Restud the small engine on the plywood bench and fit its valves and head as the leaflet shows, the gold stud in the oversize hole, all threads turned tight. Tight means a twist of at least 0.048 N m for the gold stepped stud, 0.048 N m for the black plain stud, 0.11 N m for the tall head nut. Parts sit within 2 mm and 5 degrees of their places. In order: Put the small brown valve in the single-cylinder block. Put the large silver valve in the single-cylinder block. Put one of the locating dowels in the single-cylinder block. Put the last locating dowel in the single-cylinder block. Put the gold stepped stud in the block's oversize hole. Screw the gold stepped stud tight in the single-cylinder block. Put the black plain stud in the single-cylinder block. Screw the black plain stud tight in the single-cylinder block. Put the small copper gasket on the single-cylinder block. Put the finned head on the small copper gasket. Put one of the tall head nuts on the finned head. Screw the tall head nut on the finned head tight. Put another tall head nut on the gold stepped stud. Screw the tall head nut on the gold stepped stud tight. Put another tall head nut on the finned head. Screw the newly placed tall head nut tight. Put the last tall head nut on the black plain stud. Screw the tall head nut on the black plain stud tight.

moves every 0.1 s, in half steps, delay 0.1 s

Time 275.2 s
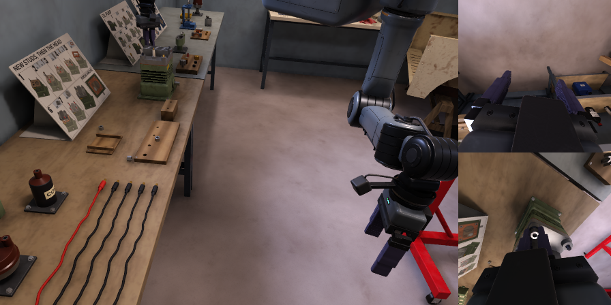C534 R419619632501600500592500540016e480521606 L583624352489599493474491404093e602592442

R497500503500562500500
R497498503500520500500
hold
R499500502
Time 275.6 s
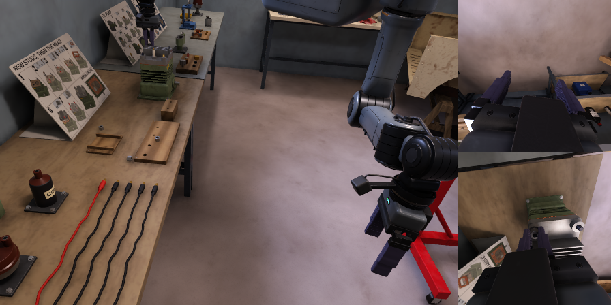C534 R418619632501600499600500502026e480523605 L583624352489599493474491404093e602592442

hold
R500500500502492501500
R500500500502452501500
R500500500500408500500
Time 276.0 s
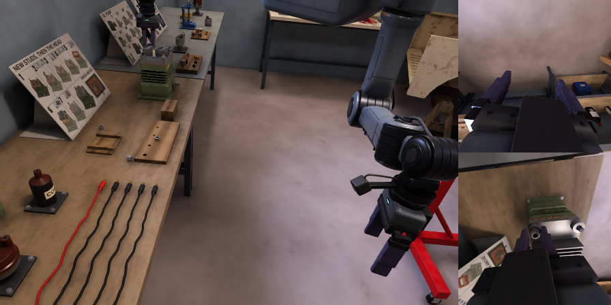C534 R418619632500600500599500511026e481522606 L583624352489599493474491404093e602592442

R498498499498390499500
R498498501500388500500
R500500500500388500500
R502500501500388500500
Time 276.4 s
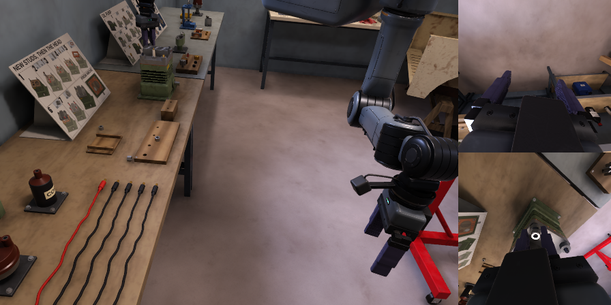C534 R418619632500600500559500581026e478515606 L582624352489599494474491404093e602592442

R500500500500388500500e492476498
R500500500500388500500
R500500500500388500500
R500500500500388500500
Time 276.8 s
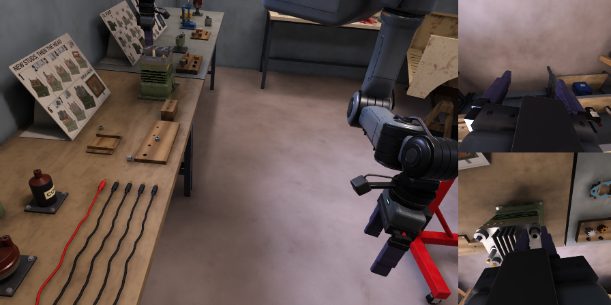C534 R418619632500600500476500597026e476509605 L583624352489599494474491404093e602592442

R498500499500388500500
R500500500500388500500
R500500500500388500500
R500500500500390500500e489484493
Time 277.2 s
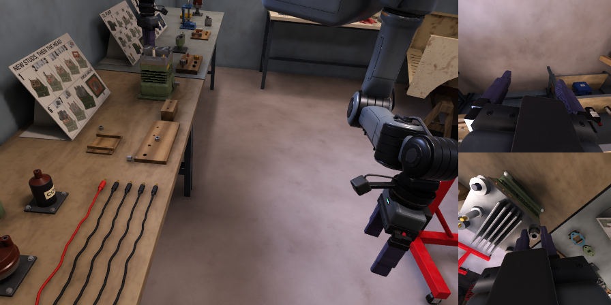C534 R418619632500600500410500543026e472502603 L583624352489599494474491404093e602592442

R500500500500388500500
R499500502500388500500
R500500500500388500500
R500500500500388500500
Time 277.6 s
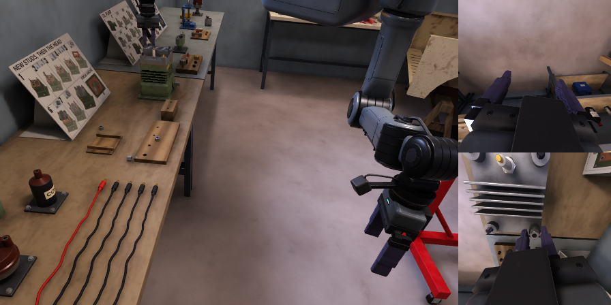C534 R418619632500600500409500459026e468499600 L583624352489599493474491404093e602592442

R500498500500388500500
R500500500500388500500
R500500500500388500500
R500500500500388500500e488492491
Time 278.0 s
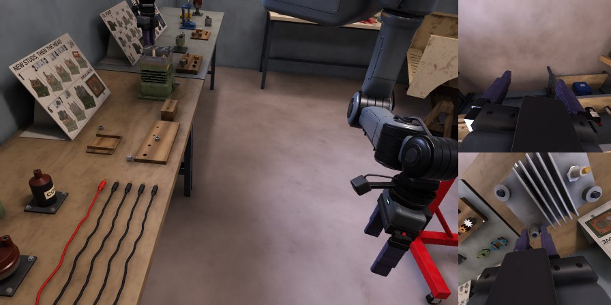C534 R418619632500600501473500404026e464495597 L583624352489599493474491404093e602592442

R500500500498390499500
R500500500498396499474
R500500500500436500500
R500500500499480502500
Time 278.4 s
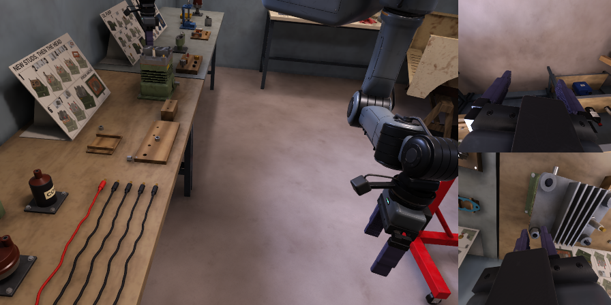C534 R418619632500600500549500413026e462494595 L582624352489599494474491404093e602592442

hold
R499500502500500500500
hold
hold
hold
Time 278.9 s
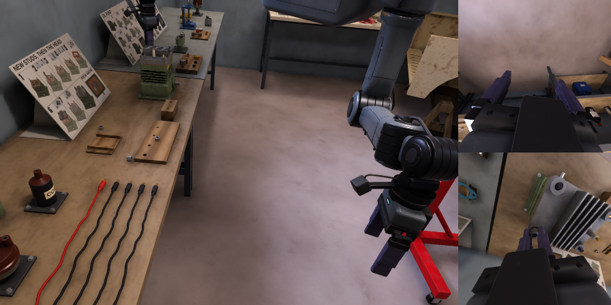C534 R418619632500600500553500415016e462494595 L583624352489599493474491404093e602592442

R499500502500548500500
R499500502500594500500
R499500502500606500500
R500500500500608500500e519510515
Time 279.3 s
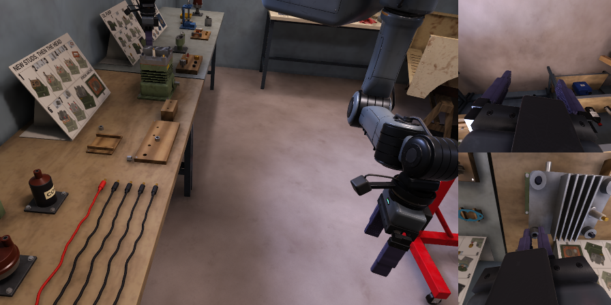C534 R418619632500600500499500400016e464495596 L583624352489599493474491404093e602592442

R500500500500608500500
R500500500500608500500
R500500500500608500500
R500500500500608500500e519520515
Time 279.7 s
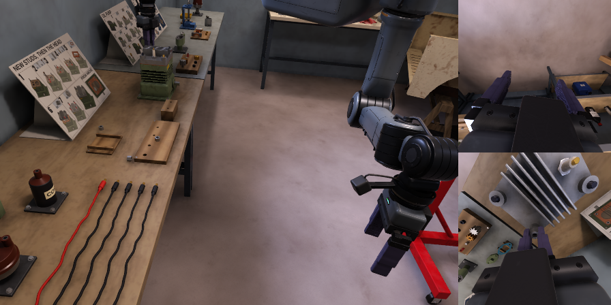C534 R418619632500600500425500434016e467497600 L583624352489599493474491404093e602592442

R498500499500608500500
R498500499500608500500
R498500499500606500500
R498500499500606500500
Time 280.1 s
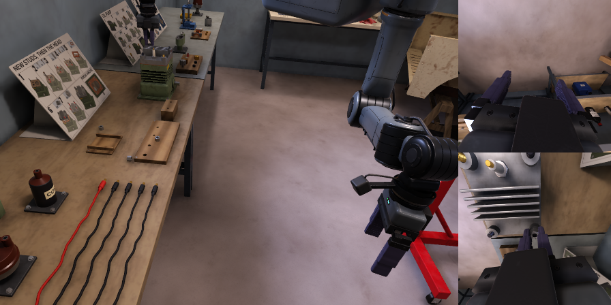C534 R419619632500600501401500512016e471502602 L583624352489599493474491404093e602592442

R498500499500608500500
R496500499500608500500
R496500499500608500500e514532508
R496500499499608502500
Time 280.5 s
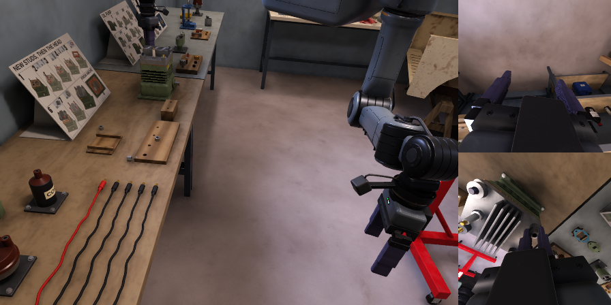C534 R419619632501600500443500582016e475507604 L583624352489599493474491404093e602592442

R496500499499608502500
R496500499500602500500
R496500499499584502500
R496500501499564502500
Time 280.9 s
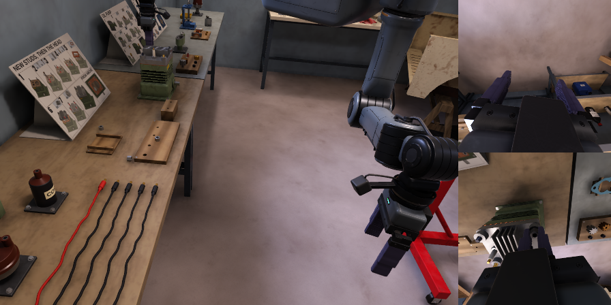C534 R419619632501600500515500599016e477513606 L583624352489599493474491404093e602592442

R496500501500554500500
R496500501499552502500
R496500501501554502500
R496500501502554501500
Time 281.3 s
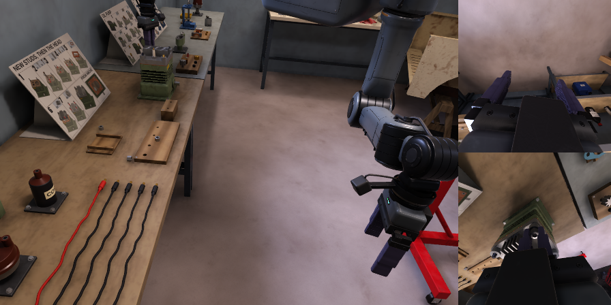C534 R419619632501600500554500584016e479516606 L583624352489599493474491404093e602592442

R496500501499554502500
R496500501499552502500
R498500499500532500500
R498500499500512500500
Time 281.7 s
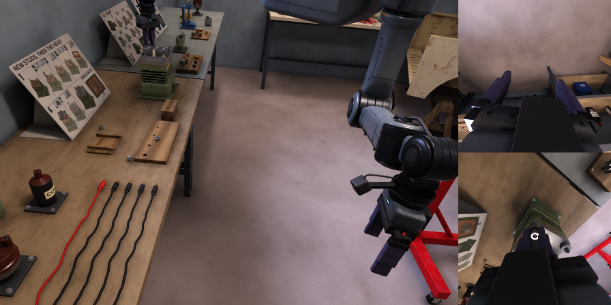C534 R418619632501600500579500562018e479518606 L583624352489599494474491404093e602592442

hold
hold
R498500499499500502510
R498500499499500502509
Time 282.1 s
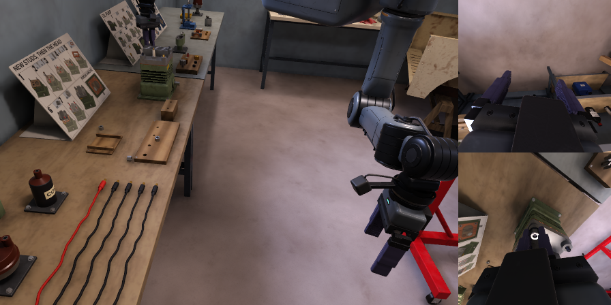C534 R418619632500600500579500561018e479518606 L583624352489599494474491404093e602592442

hold
hold
hold
hold
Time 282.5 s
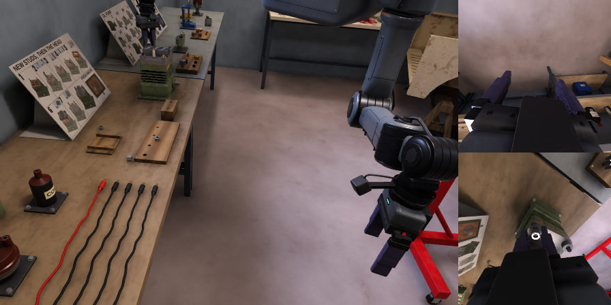C534 R418619632500600500579500561027e479518606 L582624352489599493474491404093e602592442

R502500501
hold
hold
R500494500501488498500
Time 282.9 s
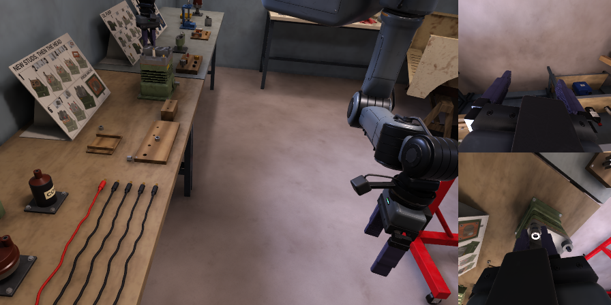C534 R418619632500600500579500561027e480518606 L583624352489599493474491404093e602592442

R500486500500472500500
R499474498503458503500
R500468494509450505500e529478516
R493462486514444508500
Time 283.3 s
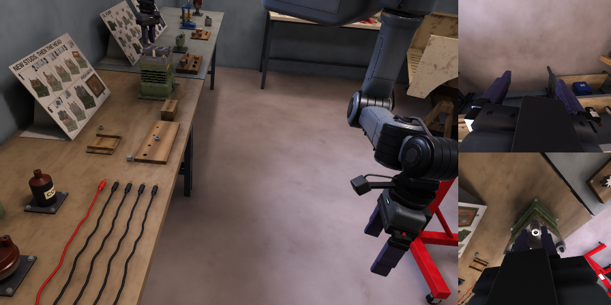C534 R418614631498600503558499582027e483514608 L583624352489599494474491404093e602592442

R489460478521442514500
R487464470528446518500
R486470461532448519509
R480478451534448519500
